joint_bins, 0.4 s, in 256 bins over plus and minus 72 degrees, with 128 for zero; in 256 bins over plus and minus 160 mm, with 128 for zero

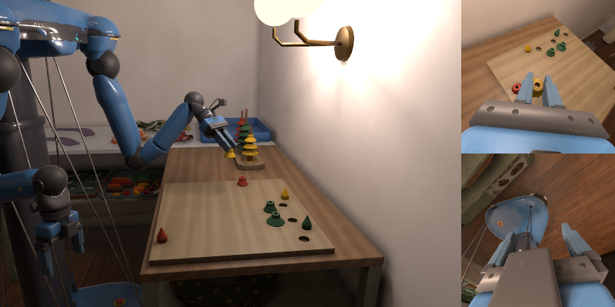R joints 5 -38 143 0 -105 0, 202 -227 763, 0 0 -100, -8 -100 0, 94. L joints 14 9 132 29 -97 157, 547 219 977, 69 -33 -64, -43 -90 1, 23. Torso joints 585. Base. Camera 794 -829 1276, -22 93 -29, 97 23 1

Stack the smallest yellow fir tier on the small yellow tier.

128 128 128 128 128 128 255 148 139 123 132 121 129 1 128 128 128 128
